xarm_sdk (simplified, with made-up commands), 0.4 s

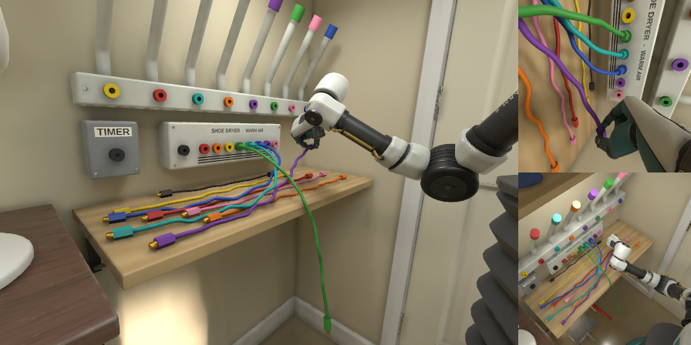R 477 -534 906, -18 -76 -63, 98 -14 -11, 5, tips 16 32 124, 16 59 126, 7 45 63, -10 43 55, -22 42 51. Base. Camera 328 266 979, 37 -91 -20, -92 -38 3
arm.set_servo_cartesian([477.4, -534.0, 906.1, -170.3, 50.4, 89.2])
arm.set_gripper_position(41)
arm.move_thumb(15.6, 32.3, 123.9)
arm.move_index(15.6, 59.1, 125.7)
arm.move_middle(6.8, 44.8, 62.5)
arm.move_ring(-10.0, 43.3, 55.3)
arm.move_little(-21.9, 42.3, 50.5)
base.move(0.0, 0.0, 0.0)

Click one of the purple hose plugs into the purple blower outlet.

arm.set_servo_cartesian([507.5, -518.6, 915.8, -171.7, 46.3, 107.3])
arm.set_gripper_position(0)
arm.move_thumb(19.8, 69.7, 105.5)
arm.move_index(23.8, 22.4, 104.4)
arm.move_middle(6.7, 44.8, 62.5)
arm.move_ring(-10.2, 43.6, 55.2)
arm.move_little(-21.6, 42.3, 50.5)
base.move(0.1, 0.0, 0.0)
